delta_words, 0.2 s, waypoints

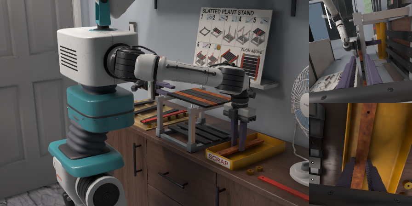R 319 612 1509, 0 100 0, 59 0 -81, 29. L 71 459 1812, 57 0 -82, 0 100 0, 24. Base. Camera 642, -1 27 96, 100 2 0

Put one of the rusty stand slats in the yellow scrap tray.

R down 8 tipaway 0 close 29 L right 0 tipaway 0 B500500501
